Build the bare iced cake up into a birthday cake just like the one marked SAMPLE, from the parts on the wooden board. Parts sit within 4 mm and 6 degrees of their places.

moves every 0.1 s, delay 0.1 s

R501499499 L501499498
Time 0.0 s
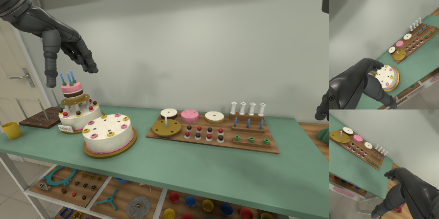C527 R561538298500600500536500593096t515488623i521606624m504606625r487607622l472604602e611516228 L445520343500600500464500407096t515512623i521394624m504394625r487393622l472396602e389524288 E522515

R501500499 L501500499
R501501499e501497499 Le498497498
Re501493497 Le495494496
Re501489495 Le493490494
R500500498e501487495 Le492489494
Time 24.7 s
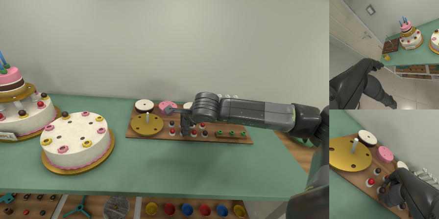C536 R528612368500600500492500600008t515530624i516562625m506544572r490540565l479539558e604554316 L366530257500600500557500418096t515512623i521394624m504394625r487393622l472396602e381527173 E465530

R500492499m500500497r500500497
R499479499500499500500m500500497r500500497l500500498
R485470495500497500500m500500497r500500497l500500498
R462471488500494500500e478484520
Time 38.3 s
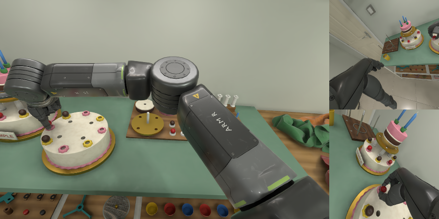C536 R413593346500600500441500581006t515534624i515566626m506545564r490542557l479541552e508540327 L367530257501600500557500418096t515512623i521394624m504394625r487393622l472396602e382527173 E465530

Rt500498500i500502500
Rt500498500i500502500
Rt500494500i500504500m500500502r500499501l500500501
Rt500493500i500502500m500498504r500500503l500498503
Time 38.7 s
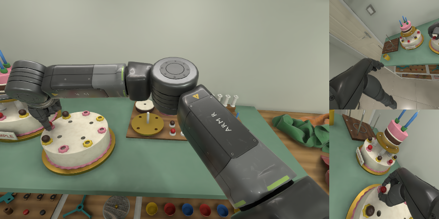C536 R413593347500600500441499581010t515532624i515568626m506545564r490542557l479541552e508540327 L367530257501600500557500418096t515512623i521394624m504394625r487393622l472396602e382527173 E465530

Rm500500506r500500504l501497503
R501498500t500497500i500499500m500500506r500499503l500499505
R501488500500501500500m500500502r499500502
R503476500t500498500m500500502r499500502l500501503
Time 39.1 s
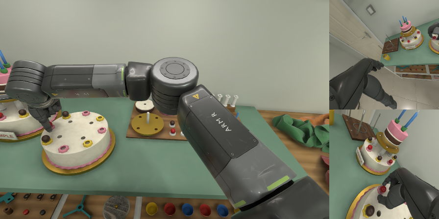C536 R413593347500600500441500581017t515525624i515570626m506544571r490541562l479539557e508540326 L367530257501600500557500418096t515512623i521394624m504394625r487393622l472396602e382527173 E465530

R516469502500503500500m500500502r500500502
R534472505500505500500r500500502
R553485508500508500500m500500502
R565499510499509500500r500499501
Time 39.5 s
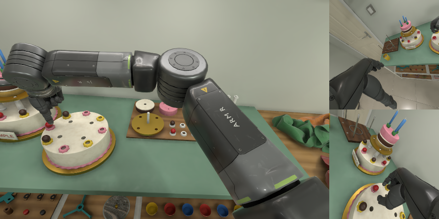C536 R421583348500600501445499583018t515524624i515570626m507544573r490542564l478539559e518534330 L367530257501600500557500418096t515512623i521394624m504394625r487393622l472396602e382527173 E465530

R571509511499510500500r500499501
R572511510499511500500
R571511510500511500500r500499501
R572512510500512499500
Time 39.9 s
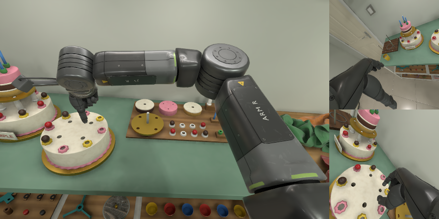C536 R448586352499600500457499590018t515524624i515570626m507544574r490541565l478539559e542534335 L367530257501600500557500418096t515512623i521394624m504394625r487393622l472396602e382527173 E465530

R572512511500513499500e558505501
R572512511499513499500e558506495
R572511511499513499500
R571512510499513499500
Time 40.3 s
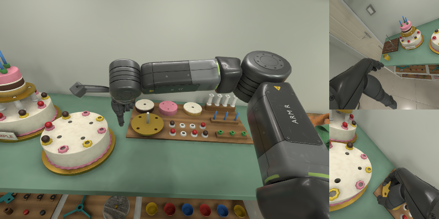C536 R476591356499600500474499596018t515524624i515570626m507544574r490540566l478539559e566537334 L366530257501600500557500418096t515512623i521394624m504394625r487393622l472396602e382527173 E465530

R571511510500513499500
R571511510500512500500
R570511510500512500500
R571511511500511499500
